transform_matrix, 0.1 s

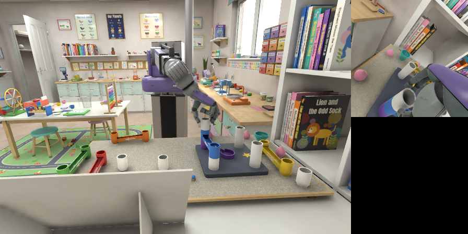R 528 304 173, -1 1 -100, -18 98 1, 41, tips 15 20 121, 24 76 123, 6 75 123, -8 29 69, -17 31 60. Base. Camera 1247 318 415, -94 -18 -30, -18 98 -2
matrix: -0.984 -0.180 -0.013 0.528 -0.180 0.984 0.007 0.304 0.011 0.009 -1.000 0.173; gripper: 0.041; thumb: 0.015 0.020 0.121; index: 0.024 0.076 0.123; middle: 0.006 0.075 0.123; ring: -0.008 0.029 0.069; little: -0.017 0.031 0.060
base: 0.000 0.000 0.000

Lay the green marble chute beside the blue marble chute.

matrix: -0.984 -0.180 -0.012 0.531 -0.180 0.984 0.007 0.299 0.011 0.009 -1.000 0.202; gripper: 0.050; thumb: 0.015 0.015 0.121; index: 0.024 0.080 0.123; middle: 0.006 0.080 0.123; ring: -0.008 0.031 0.076; little: -0.017 0.031 0.064
